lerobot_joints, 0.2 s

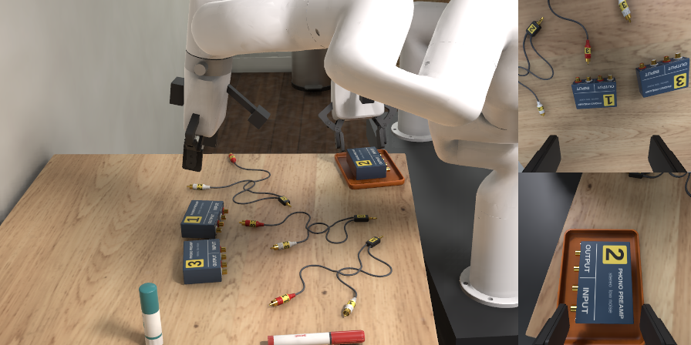R joints 65 -25 -13 169 45 19 -84, 237 -51 47, -5 47 -88, 99 11 0, 75. L joints -67 45 99 117 -52 69 -144, 544 205 160, 16 -4 -99, 24 97 0, 89. Camera 456 1450 718, -1 -90 -44, -100 3 -4
{"right_j1.pos": 65.4, "right_j2.pos": -25.1, "right_j3.pos": -12.8, "right_j4.pos": 169.4, "right_j5.pos": 45.2, "right_j6.pos": 19.3, "right_j7.pos": -84.3, "right_grip.pos": 84, "left_j1.pos": -66.8, "left_j2.pos": 45.3, "left_j3.pos": 98.6, "left_j4.pos": 117.2, "left_j5.pos": -51.7, "left_j6.pos": 69.2, "left_j7.pos": -143.8, "left_grip.pos": 99}

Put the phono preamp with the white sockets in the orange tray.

{"right_j1.pos": 63.8, "right_j2.pos": -26.6, "right_j3.pos": -11.9, "right_j4.pos": 169.8, "right_j5.pos": 43.4, "right_j6.pos": 20.4, "right_j7.pos": -82.9, "right_grip.pos": 99, "left_j1.pos": -66.8, "left_j2.pos": 45.3, "left_j3.pos": 98.6, "left_j4.pos": 117.2, "left_j5.pos": -51.7, "left_j6.pos": 69.2, "left_j7.pos": -143.8, "left_grip.pos": 100}
